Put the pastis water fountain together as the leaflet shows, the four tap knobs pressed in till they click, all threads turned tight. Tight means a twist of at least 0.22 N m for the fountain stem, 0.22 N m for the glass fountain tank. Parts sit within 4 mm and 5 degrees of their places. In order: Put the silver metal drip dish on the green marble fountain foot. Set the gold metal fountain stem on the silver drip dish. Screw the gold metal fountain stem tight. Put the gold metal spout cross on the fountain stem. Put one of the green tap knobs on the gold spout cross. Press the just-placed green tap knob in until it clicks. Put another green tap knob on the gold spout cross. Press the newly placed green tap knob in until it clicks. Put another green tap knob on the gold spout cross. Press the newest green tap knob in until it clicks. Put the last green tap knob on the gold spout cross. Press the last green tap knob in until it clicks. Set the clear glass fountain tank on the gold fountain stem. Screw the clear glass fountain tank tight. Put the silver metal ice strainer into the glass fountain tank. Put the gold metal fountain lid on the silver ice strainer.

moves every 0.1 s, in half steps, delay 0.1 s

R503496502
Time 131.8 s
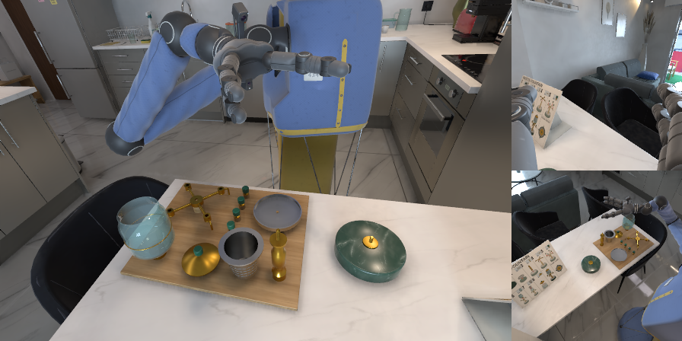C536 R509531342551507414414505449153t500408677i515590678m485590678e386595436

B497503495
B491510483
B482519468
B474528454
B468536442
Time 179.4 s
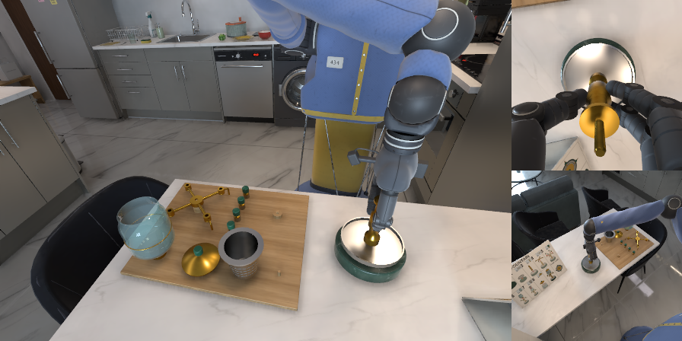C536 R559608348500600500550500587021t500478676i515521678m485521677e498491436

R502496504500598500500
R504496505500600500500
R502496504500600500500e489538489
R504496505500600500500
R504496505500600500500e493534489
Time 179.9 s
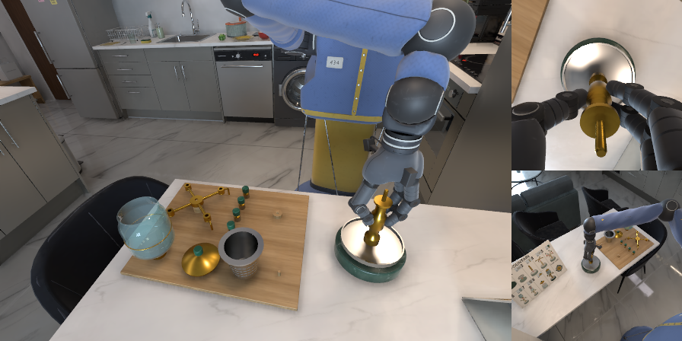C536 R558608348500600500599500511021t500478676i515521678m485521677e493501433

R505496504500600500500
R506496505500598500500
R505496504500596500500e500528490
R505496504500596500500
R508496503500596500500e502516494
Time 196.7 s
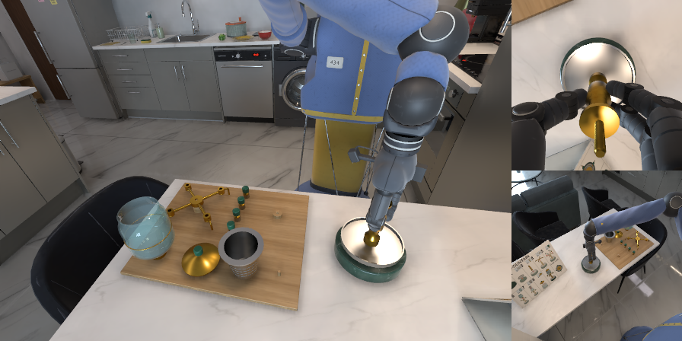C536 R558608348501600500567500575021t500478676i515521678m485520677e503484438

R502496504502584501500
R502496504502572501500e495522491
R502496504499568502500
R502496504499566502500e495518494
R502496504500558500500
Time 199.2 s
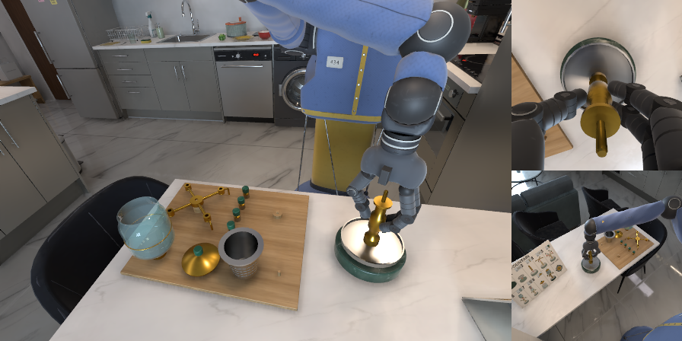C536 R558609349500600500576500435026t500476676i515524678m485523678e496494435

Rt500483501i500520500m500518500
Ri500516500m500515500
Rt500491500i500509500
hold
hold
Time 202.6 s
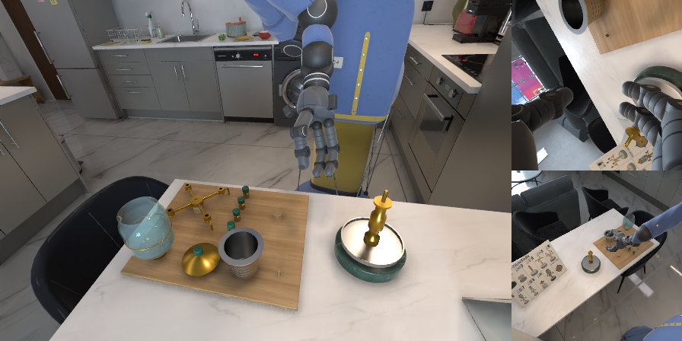C536 R523584366488567427556565550063t500457677i515542678m485542678e463460479

R423522537510462556500e427550529
R425522538513462555500e429548533
R422524538514462554500e423558537
R422526538514460554500e427556542
R421530540517460554500e422568545
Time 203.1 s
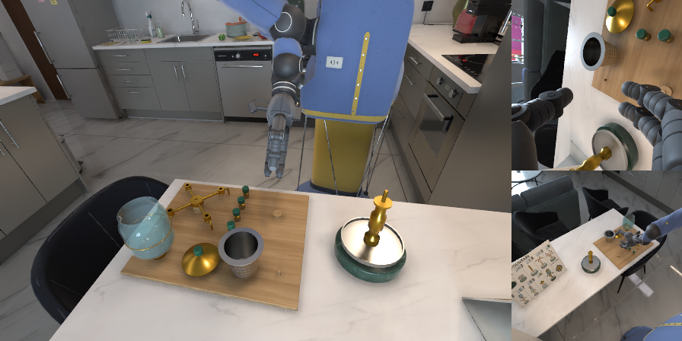C536 R501591376480567429497572569063t500457677i515542678m485542678e443473488

R422528538519460553500e430560547
R421532537525460550500e435556554
R421530537526458548500e433564560
R419534539526456545500
R419534539524454544500
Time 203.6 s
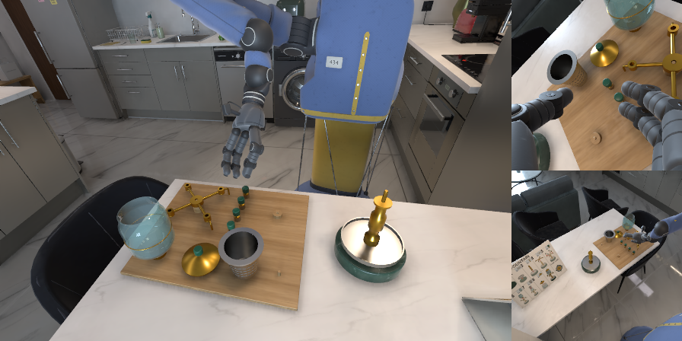C536 R479600387476571434441543568063t500457677i515542678m485542678e425489502

R422534538521452542500
R425534538518450539500e450548590
R429534536512452540500
R434532532508454539500
R442530529505456536500
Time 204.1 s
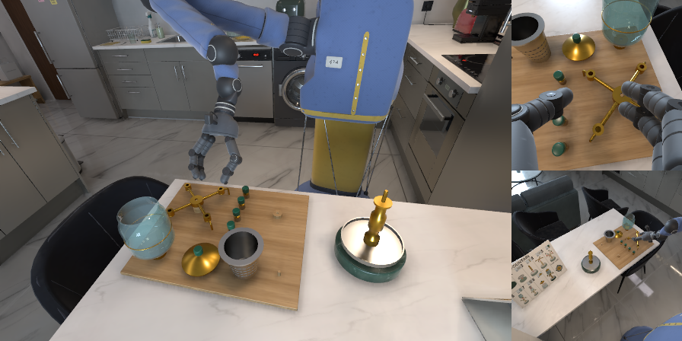C536 R458610397477573435407503537063t500457677i515542678m485542678e412500524

R453526524501462534500e457592588
R468518518499474527500e465590571
R484508511499488514500
R499498502499496504500
hold
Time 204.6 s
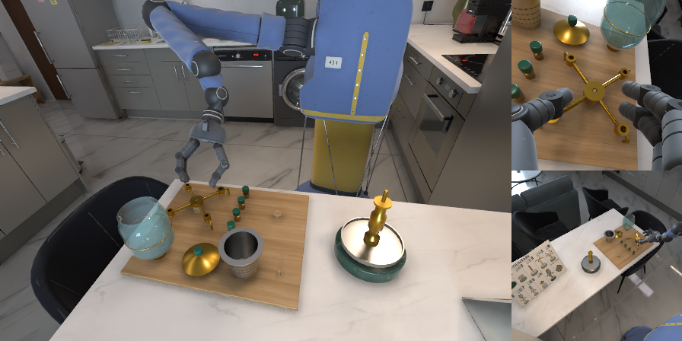C536 R448616401477569431403481514063t500457677i515542678m485542678e404518541

hold
R503498502
hold
hold
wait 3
R503496500
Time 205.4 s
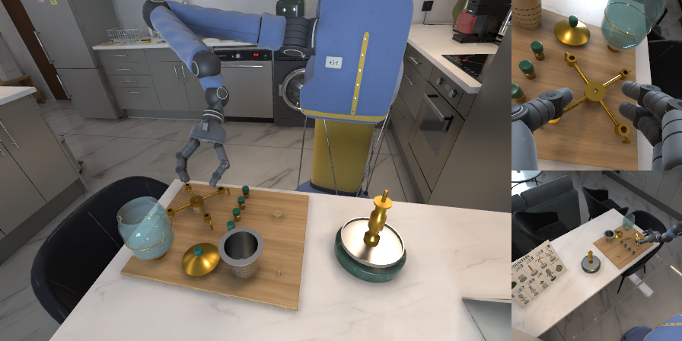C536 R448616401477569431403481513063t500457677i515542678m485542678e403518542

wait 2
R504496501
hold
R501498498t500503500i500497500m500497500
R498514483t500504500e492532497
R493532467t500502500e492548481
R490544464t500505499i500496499m500496499
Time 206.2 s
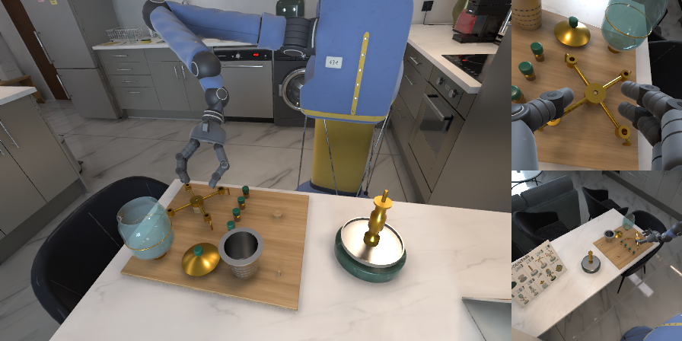C536 R448617400477569431403481513059t500459677i515540678m485540678e403520541

R494542472t500501500i500499500m500499500
R497532485t500499500
R499522492
R501512496t500499500
hold
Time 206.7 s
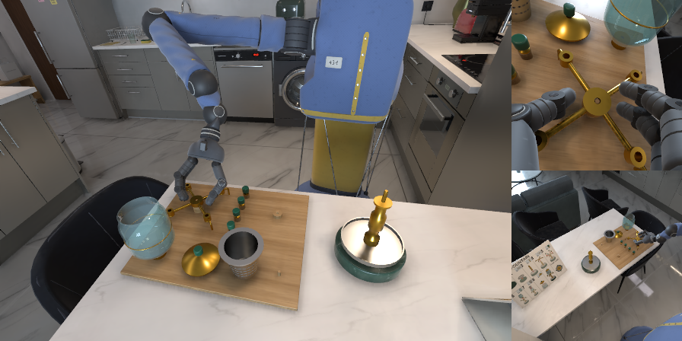C536 R445627393477569431403481514056t500460676i515538678m485538678e403526534

hold
hold
hold
Rt500512500m500490501
hold
Rm500489500
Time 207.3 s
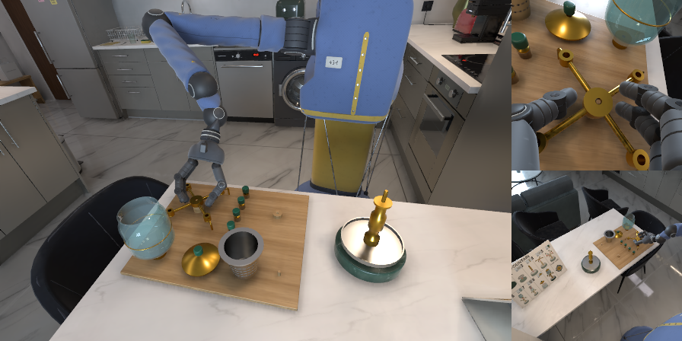C536 R445628393477569431403481513048t500466676i515538678m485534679e403527534

Rm500491499
Rm500489499
Rt500502500m500488498
Rt500503500
Rt500505500
Rt500506500
Rt500507499
Rt500507498
hold
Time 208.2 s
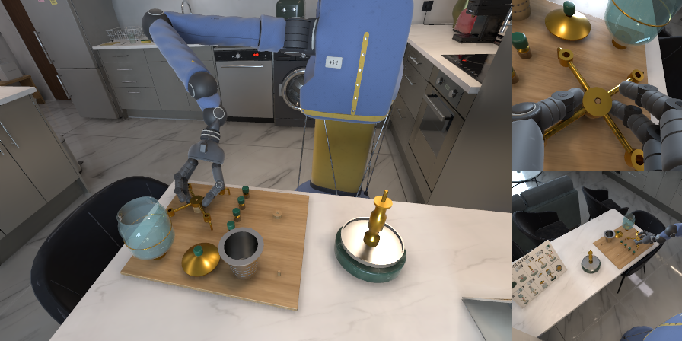C536 R445628393477569431403481513039t500472677i515538678m485527680e403527534

R503494500
R502476501
R507454498
R529436489500494500500e506470495
R554428479500490500500e510462480
R569428473500488500500e517458462
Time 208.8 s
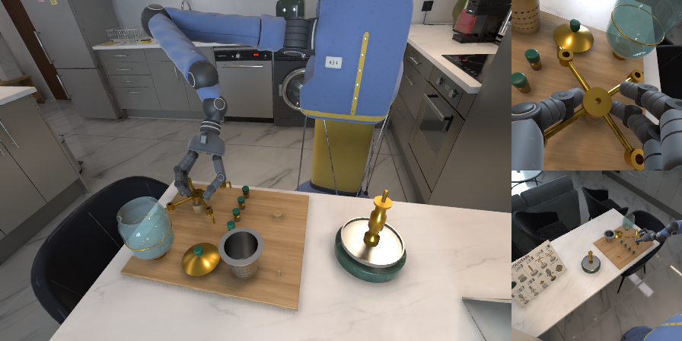C536 R449618391480569430402481510039t500472677i515538678m485528680e403523534

R577430469500490500500
R581432467500490500500
R581436467502492501500
R583436466500494500500e534450437
R584436467500494500500e537448440
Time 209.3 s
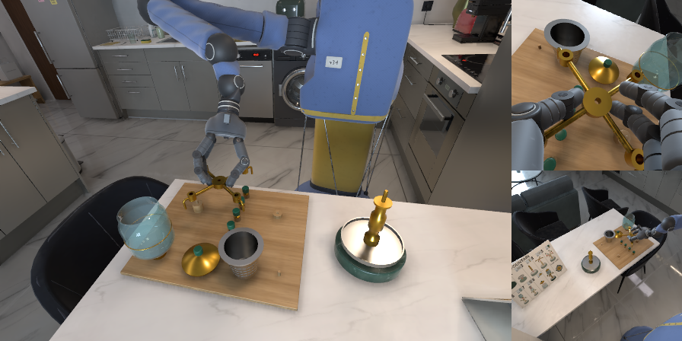C536 R470601382486569429402481502039t500472677i515538678m485528680e410510520

R587438466500492500500e540448442
R587442466500492500500
R587444464500494500500
R587446464500494500500
R589450463500494500500e550460440
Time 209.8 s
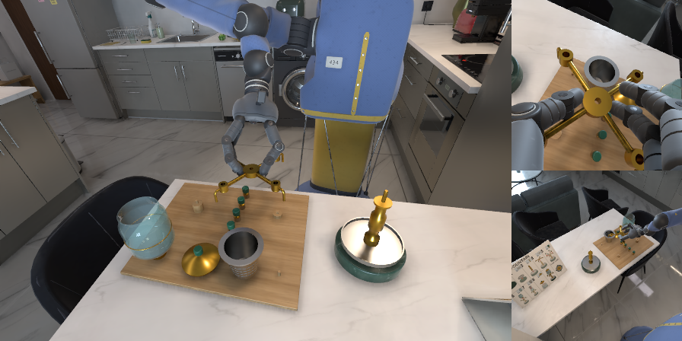C536 R493586372490569428402482496039t500472677i515538678m485528680e421496503

R592452463500494500500e554460441
R594456464500492500500e557466440
R595460463499492502500e554474441
R596466461499492502500e559476437
R596472461500494500500e561480438
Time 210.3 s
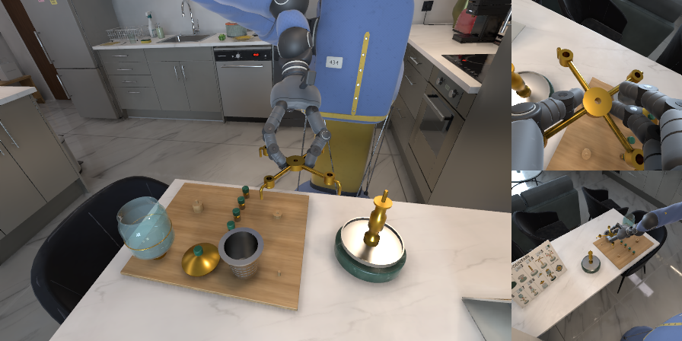C536 R517575361495569428402481490039t500472677i515538678m485527680e437484486

R599478461500494500500e561486438
R599488461498492499500e564492438
R599498461498492499500
R598508462500492500500
R595524463499492502500
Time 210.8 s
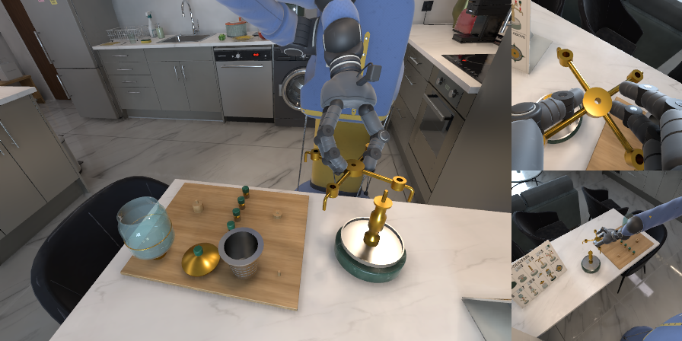C536 R543573349499569428403482483039t500472677i515538678m485527680e456479468

R589536463497492500500
R573540471498492499500
R553536481
R529520492e519514479
R511504499
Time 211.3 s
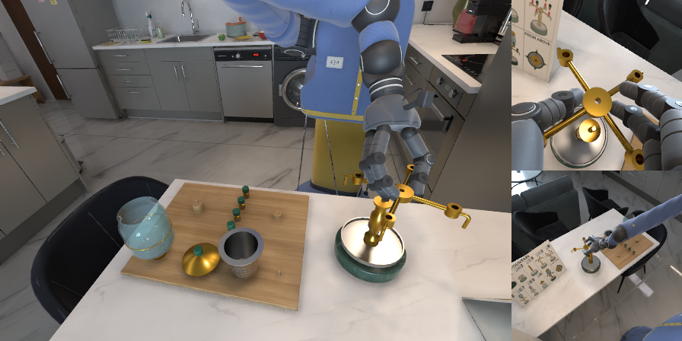C536 R562583341503569428404482478039t500472677i515538678m485527680e470485453

hold
R503498502500498500500
R502498501
hold
hold
